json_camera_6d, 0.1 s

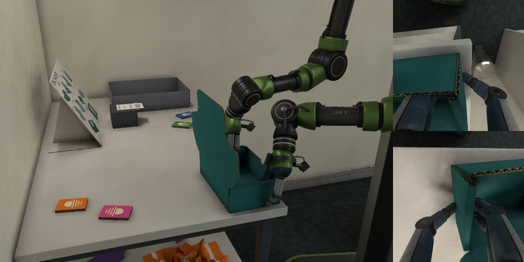R 97 90 1201, -15 99 7, 36 12 -93, 4, tips 0 -10 147, 12 12 145, -12 12 145. L 197 188 1008, -25 91 34, 10 37 -92, 3, tips 0 13 144, 12 -9 145, -12 -5 143. Base. Camera 1375, 0 -93 -38
{"right": {"position": [0.097, 0.090, 1.201], "rotation": [0.921, 0.112, 0.374, 0.361, 0.118, -0.925], "gripper": 0.004, "thumb": [0.000, -0.010, 0.147], "index": [0.012, 0.012, 0.145], "middle": [-0.012, 0.012, 0.145]}, "left": {"position": [0.197, 0.188, 1.008], "rotation": [0.963, 0.197, 0.185, 0.101, 0.373, -0.922], "gripper": 0.003, "thumb": [0.000, 0.013, 0.144], "index": [0.012, -0.009, 0.145], "middle": [-0.012, -0.005, 0.143]}, "base": [0.000, 0.000, 0.000]}

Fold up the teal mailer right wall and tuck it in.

{"right": {"position": [0.097, 0.100, 1.203], "rotation": [0.920, 0.112, 0.375, 0.344, 0.228, -0.911], "gripper": 0.000, "thumb": [0.000, 0.010, 0.138], "index": [0.012, -0.002, 0.139], "middle": [-0.012, -0.004, 0.137]}, "left": {"position": [0.199, 0.196, 1.010], "rotation": [0.965, 0.196, 0.175, 0.092, 0.372, -0.924], "gripper": 0.000, "thumb": [0.000, -0.016, 0.128], "index": [0.012, 0.012, 0.135], "middle": [-0.012, 0.011, 0.136]}, "base": [0.000, 0.000, 0.000]}
